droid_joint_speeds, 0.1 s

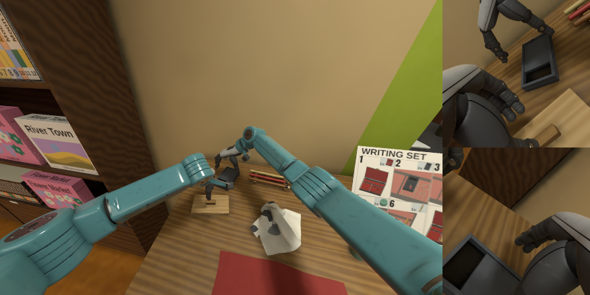R joints 77 16 -40 42 65 -68 -39, 702 -184 864, 0 0 -100, 68 74 0, 96, tips 15 -9 124, 21 103 125, 4 103 125. L joints 82 3 -78 80 38 -78 60, 574 -76 879, 0 0 -100, -96 27 0, 36, tips 15 -21 124, 21 -72 125, 4 -72 125. Torso joints 240. Base. Head -14 32. Camera 183 -22 1317, 83 -21 -52, -25 -97 0

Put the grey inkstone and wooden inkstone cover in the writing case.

[-0.03, -0.03, 0.00, -0.08, 0.00, 0.07, -0.06, 0.00, 0.000, 0.000, 0.000, 0.000, 0.000, 0.000, 0.000, 0.000, 0.000, -0.06, 0.01, -0.03, -0.02, -0.05, 0.06, 0.01, 0.62, 0.000, 0.000, 0.000, 0.000, 0.000, 0.000, 0.000, 0.000, 0.000, 0.000, 0.000, 0.000, 0.00, 0.00, 0.00]
